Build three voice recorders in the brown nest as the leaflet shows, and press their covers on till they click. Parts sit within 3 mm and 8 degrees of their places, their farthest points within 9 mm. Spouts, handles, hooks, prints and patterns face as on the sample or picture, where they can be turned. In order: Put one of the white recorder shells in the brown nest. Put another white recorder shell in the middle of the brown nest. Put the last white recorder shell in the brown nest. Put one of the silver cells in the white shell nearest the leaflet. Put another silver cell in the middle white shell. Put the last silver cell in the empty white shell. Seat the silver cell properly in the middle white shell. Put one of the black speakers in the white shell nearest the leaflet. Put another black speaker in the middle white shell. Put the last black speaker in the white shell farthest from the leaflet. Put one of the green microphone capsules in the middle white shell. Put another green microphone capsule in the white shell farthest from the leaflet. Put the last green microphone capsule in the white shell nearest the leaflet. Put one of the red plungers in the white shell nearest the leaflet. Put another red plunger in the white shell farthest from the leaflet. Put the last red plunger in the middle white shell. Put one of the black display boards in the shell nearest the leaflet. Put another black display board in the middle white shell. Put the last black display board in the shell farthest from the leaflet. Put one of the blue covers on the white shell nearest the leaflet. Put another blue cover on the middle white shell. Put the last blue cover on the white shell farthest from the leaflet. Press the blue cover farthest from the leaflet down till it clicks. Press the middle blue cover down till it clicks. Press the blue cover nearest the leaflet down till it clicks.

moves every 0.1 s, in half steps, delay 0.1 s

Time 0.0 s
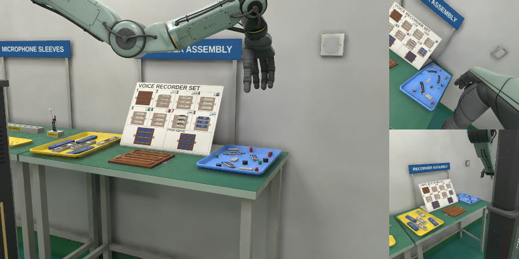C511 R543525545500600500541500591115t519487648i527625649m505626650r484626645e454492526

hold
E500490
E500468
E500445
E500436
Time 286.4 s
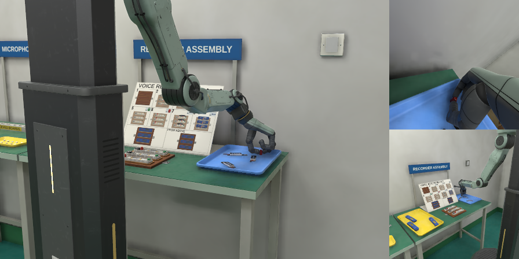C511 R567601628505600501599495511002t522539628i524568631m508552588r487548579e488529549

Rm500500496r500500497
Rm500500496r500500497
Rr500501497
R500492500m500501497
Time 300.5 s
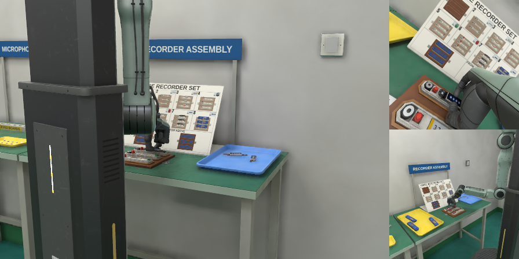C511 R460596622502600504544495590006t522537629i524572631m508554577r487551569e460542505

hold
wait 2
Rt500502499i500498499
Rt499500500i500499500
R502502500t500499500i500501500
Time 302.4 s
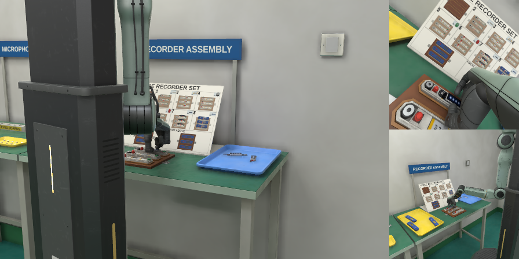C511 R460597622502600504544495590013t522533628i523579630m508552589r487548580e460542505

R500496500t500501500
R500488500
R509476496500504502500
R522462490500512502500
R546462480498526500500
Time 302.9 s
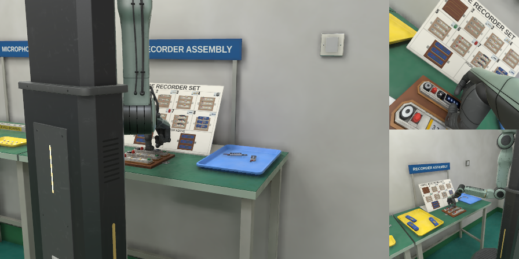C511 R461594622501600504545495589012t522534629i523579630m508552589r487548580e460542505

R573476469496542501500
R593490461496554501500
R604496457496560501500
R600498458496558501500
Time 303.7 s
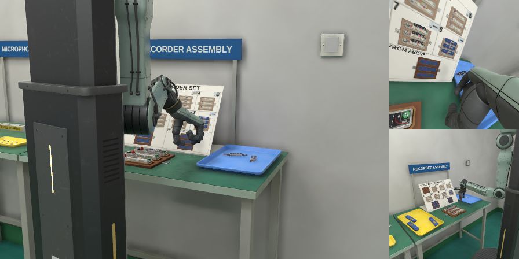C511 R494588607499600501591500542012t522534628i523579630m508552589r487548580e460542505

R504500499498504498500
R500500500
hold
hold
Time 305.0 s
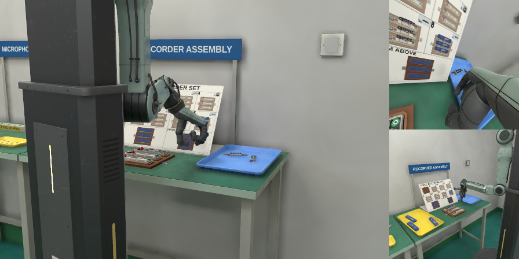C511 R496588606500600500593500537012t522534628i523579630m508552589r487548580e460533506

Re500488500
hold
hold
R508500500500502500500t500499500i500501500
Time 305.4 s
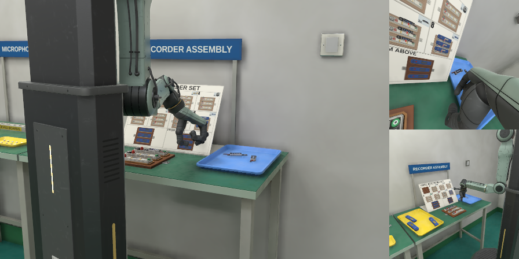C511 R496588606500600500593500538012t522534628i523579630m508552589r487548580e460530505

R520500502500506500500
R550500505500514500500
R580500507500522498500t500499500
R604502508501530496500
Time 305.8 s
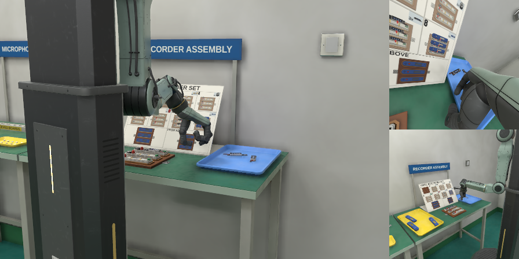C511 R502588607500600500595500532014t522533628i523580630m508552589r487548580e460530508

R619502508501534496500
R624500509501536496500
R624500509499536496500
R622502511499534494500
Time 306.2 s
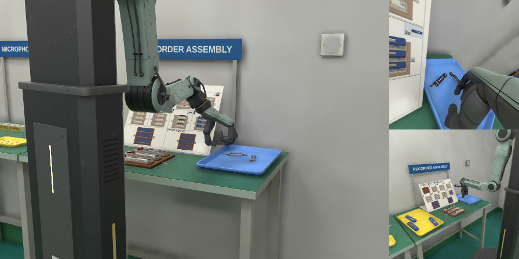C511 R527589609501600500600499508014t522533628i523580630m508552589r487548580e465529521

R616506510499532494500
R594520508499528496500
R566532504501520496500
R536530503501510496500
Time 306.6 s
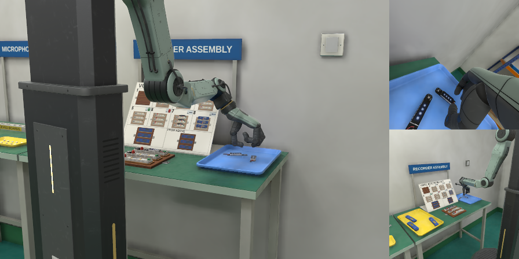C511 R552591611503600499599497484014t522533628i523580630m508552589r487548580e477524537

R512520500
R502508500
R500502500
hold
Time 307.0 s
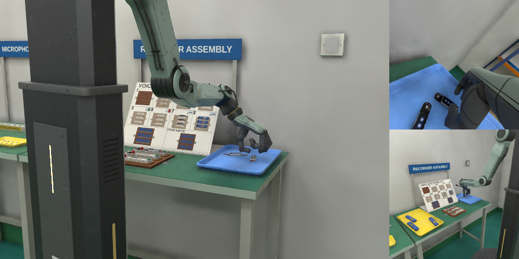C511 R557596611505600499598495480014t522533628i523580630m508552589r487548580e480522541

hold
hold
R498506502500502500500
R498514502
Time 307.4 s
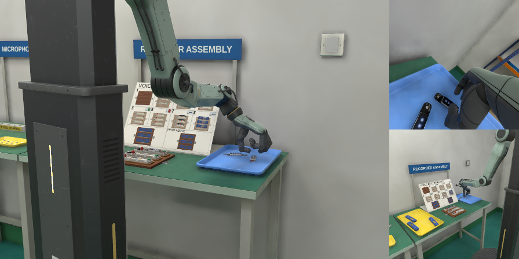C511 R557596611505600499598495480014t522533628i523580630m508552589r487548580e480522541

R500524502
R500532500
R500524500
R500512500
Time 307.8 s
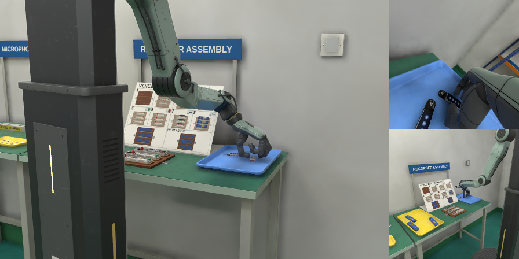C511 R557602611505600499598495479014t522533628i523580630m508552589r487548580e481521543

R500504500
hold
Rt500501501i500498500
Rt500504501i500495500
hold
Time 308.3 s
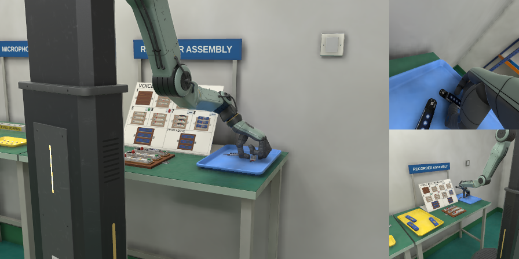C511 R557602611505600499598495479014t522533628i523580630m508552589r487548580e481521543

R500504498498502500500i501495500
Rt501502500i501495500
Ri501495500
Rt501498500i499500500
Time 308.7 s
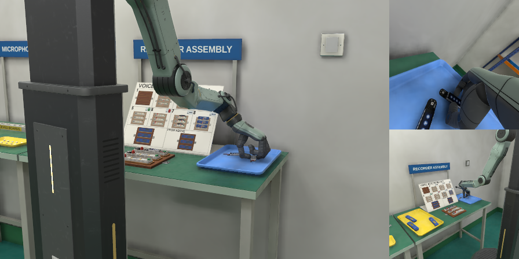C511 R557602611505600499597495478007t522537628i524574630m508552589r487548580e481521544

Rt501500500i500499499m500500499r500500499
Rt500502499i500498498m500500496r500500496
Ri500498499
Rt500502500i500497499m500500496r500500496
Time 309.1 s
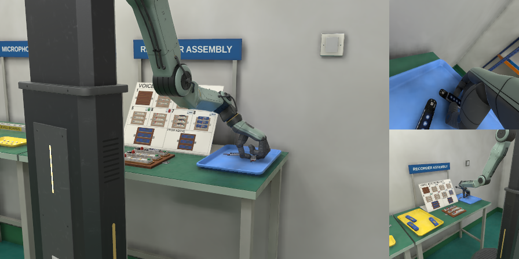C511 R557602611505600499597495478006t522537628i524572630m508552588r487548578e481521544

Rm500500496r500500497
Rt500502500m500500496r500500497
Rm500500496r500500497
R500496500m500500496r500501497
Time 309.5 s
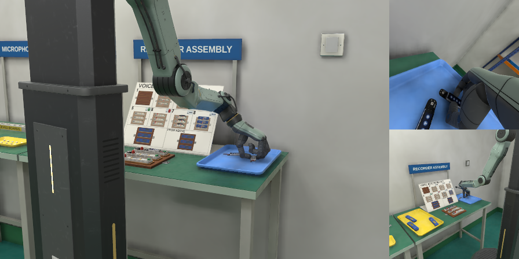C511 R557602611505600499597495478006t522537628i524572630m508552583r487548574e481521544

R498486500500498500500
R494464499500494500500t500503499i501496499m500501498r500501498
R484446499500490500500
R460450498500478500500m500501499r500502498
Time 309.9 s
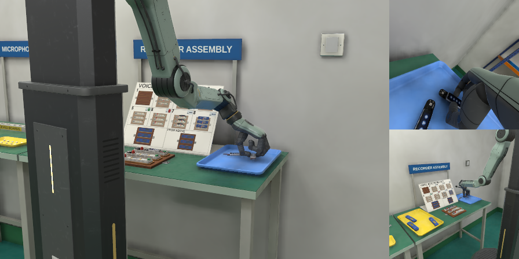C511 R556598611505600499598495480006t522537628i524572630m508553579r487549571e480522542

R436460496500464500500
R411474495500456500500
R391488496500450500500
R377498495500450502500
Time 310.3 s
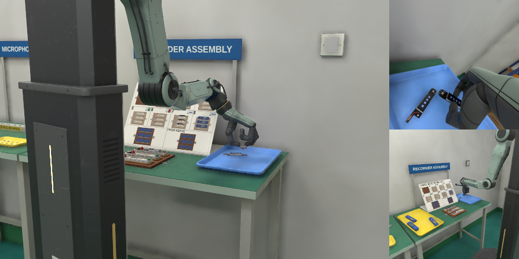C511 R543589611505600500600495504006t522537628i524572631m508554578r487551569e471527528

R373500494502452502500
R374502496502454502500
R374502496500456502500
R375502494500458502500
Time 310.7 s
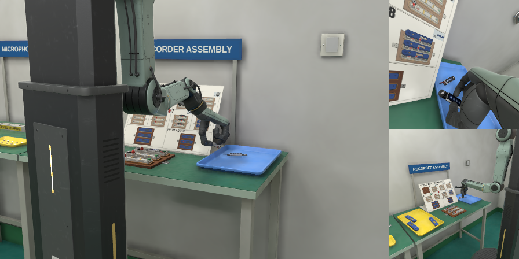C511 R515589610505600502592494540006t522537628i524572631m508554578r487551569e461530510

R375502494502460502500
R372502496501460504500
R372502496499458504500
R374502496500458502500
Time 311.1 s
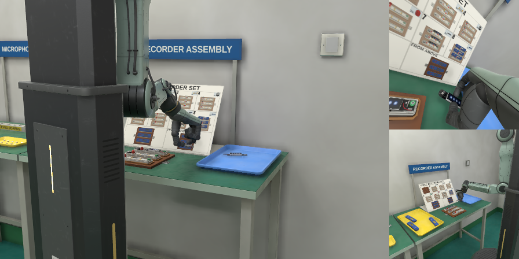C511 R488589609504600503575494566006t522537628i524572631m508554578r487551569e459530498

R377502495499458504500
R389510495499462504500
R411524497499468504500
R442530497499478504500
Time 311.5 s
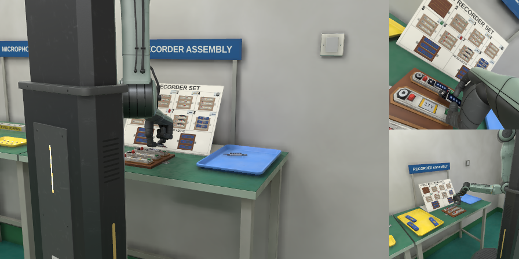C511 R461589608503600504552495585006t522537628i524572631m508554578r487551569e462529493

R472524499502488502500
R490516500
hold
R500502500500500502500
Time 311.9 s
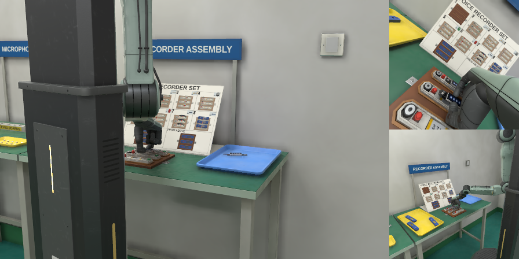C511 R453594608502600505542495590006t522537628i524572631m508554578r487551569e463529493

hold
hold
hold
R500504500500504500500
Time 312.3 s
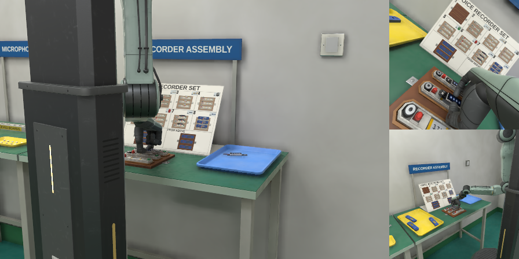C511 R453595608502600504542495590006t522537628i524572631m508554578r487551569e463529493

R500508500500508500500
R500510500
R500508500
hold
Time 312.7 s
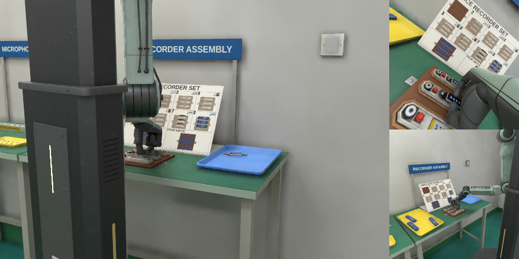C511 R453596608502600504546495589006t522537628i524572631m508554578r487551569e463529493

hold
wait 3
Rt500502499i500498499
Rt500499500i500499500
R500502500i500501500
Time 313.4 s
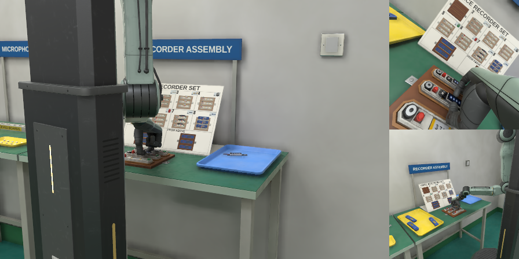C511 R453597608502600504546495589006t522537628i524572631m508554578r487551569e463529493

Rt500499500
Rt500499500i500502500
Rt500498500i500502500
Rt500496500i499505500
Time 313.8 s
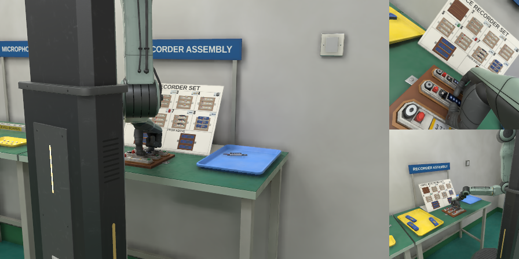C511 R453597608502600504546495589009t522536628i524574631m508554578r487551569e463529494

Rt500497500i499505500m500499504r500499504
Rt500499500m500500507r500499506
Rm500500507r500499506
Rt500501500m500500507r500499506
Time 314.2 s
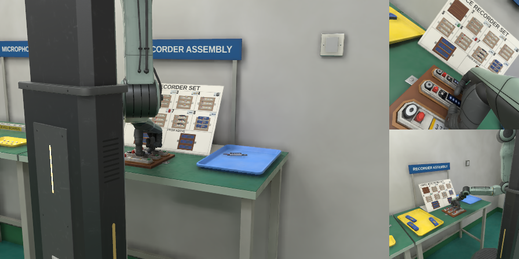C511 R453597608502600504546495589014t522533628i523579631m508553583r487550573e463529494

Rr500498505
R500502500m500499504
Rr500499502
hold
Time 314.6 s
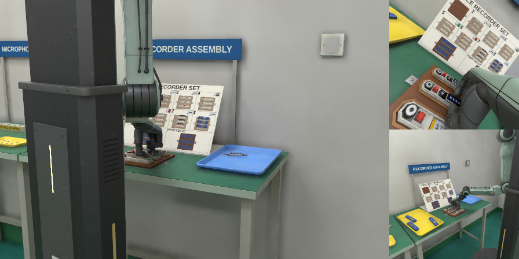C511 R453597608502600504546495589013t522533628i523579631m508552589r487548579e463529494

hold
R500494500
R500488500
R510476502t501499500i500501499
R528462505
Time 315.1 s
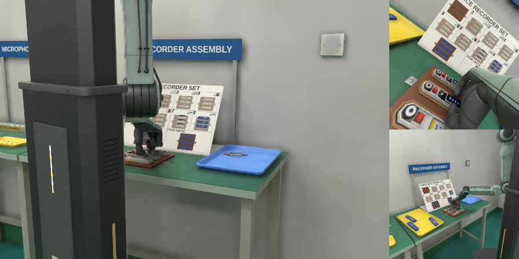C511 R453596608502600505546495589013t522533628i523579631m508552590r487548580e463529493

R551464510500496500500i500501500
R575478512500494500500
R589490513500494500500
R594498510500492500500
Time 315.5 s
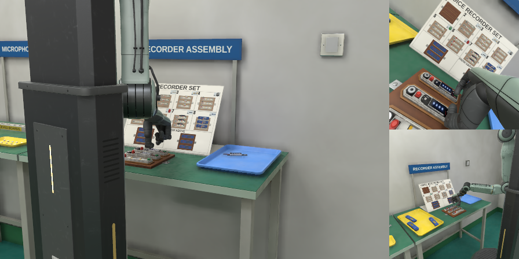C511 R461589609501600504544495590014t523532628i523580630m508552590r487548580e461529492

R595500506500492498500
R593500501500490498500
R591500493500488498500
R590500487500486498500
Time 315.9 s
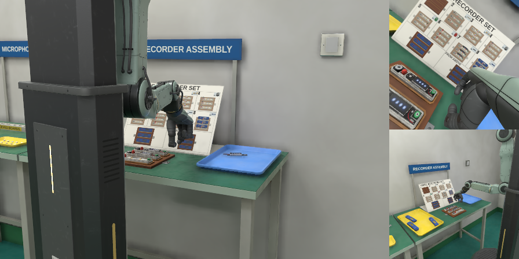C511 R485589611500600504537496593015t523532628i523580631m508552590r487548580e457530496

R588500486500484498500
R586500488500480498500
R585500490501476496500
R592500509500478498500
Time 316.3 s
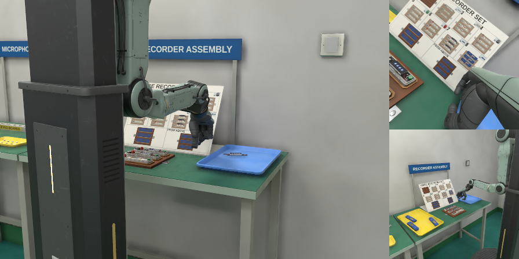C511 R505589608500600505524495597015t523532628i523580631m508552590r487548580e457530502

R601500538500480498500
R603500556498482498500
R598502563498488500500
R584512559500492500500
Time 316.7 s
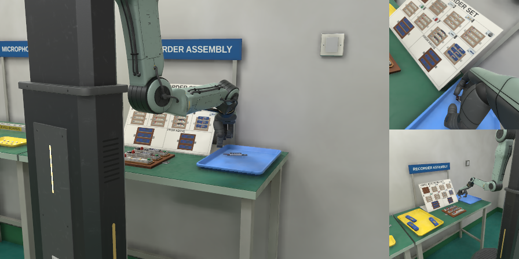C511 R526589615500600505508495600015t523532628i523580631m508552590r487548580e470529519

R564526547500494498500
R539530530
R517524516
R503516505500500498500
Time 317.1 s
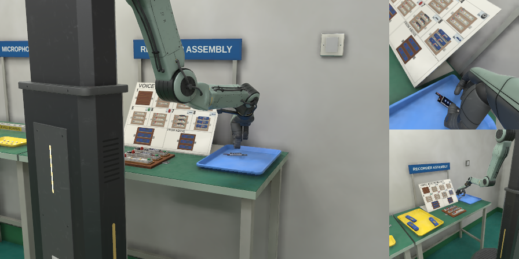C511 R541594626499600505503495600015t523532628i523580631m508552590r487548580e486524533

hold
hold
hold
hold
